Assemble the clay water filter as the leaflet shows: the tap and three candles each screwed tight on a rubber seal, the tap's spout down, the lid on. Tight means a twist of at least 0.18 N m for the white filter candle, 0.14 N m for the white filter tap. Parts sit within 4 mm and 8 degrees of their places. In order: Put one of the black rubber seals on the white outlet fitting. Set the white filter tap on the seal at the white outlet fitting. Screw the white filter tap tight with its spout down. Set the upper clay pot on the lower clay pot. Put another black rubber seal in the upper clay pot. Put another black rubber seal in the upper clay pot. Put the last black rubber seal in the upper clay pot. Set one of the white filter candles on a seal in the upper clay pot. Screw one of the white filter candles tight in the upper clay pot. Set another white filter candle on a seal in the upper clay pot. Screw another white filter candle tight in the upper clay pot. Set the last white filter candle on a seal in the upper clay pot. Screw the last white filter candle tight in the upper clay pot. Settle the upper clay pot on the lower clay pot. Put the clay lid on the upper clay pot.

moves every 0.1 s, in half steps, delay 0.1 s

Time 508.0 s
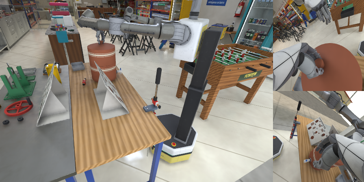C533 R480571607500600500471500404036t514525634i525577636m506577636r489543571e562543654 L423577571500600492462492408027t515470634i526426636m507428635r488454560e472532495

L506504500t503473491i497516496m500511496
Lt501491498i499505499m500504499
L506504500498500501500t500500499i500499500m500499500
Lt500500499
Lt500500499i500498500m500498500
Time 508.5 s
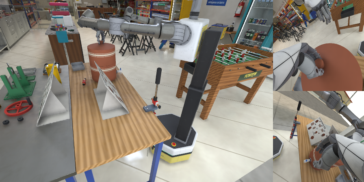C533 R480571607500600500471500404036t514525634i525577636m506577636r489543571e562543653 L423577572500600492462492408030t515473634i526426635m507428635r488454560e472532495

L504502499t500499500m500498500
Lt500501500i500496500m500495500
Lt499506500i500492500m500491500r500501503
Lt498510500i500488500m500487500r500501506
Lt498511500i499484500m500484500
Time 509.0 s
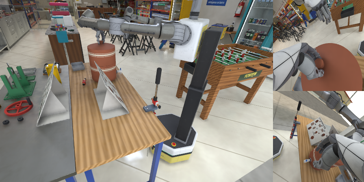C533 R480571607500600500471500404036t514525634i525577636m506577636r489543571e562543653 L423577571500600492462492408039t514476634i526421635m507421635r488454561e472532496

Li499486500m500485500r501501506
Li499490499m500489500r501501505
Lt500501500i500501500m500493501r501502505
Li501507500m500497501r500501503
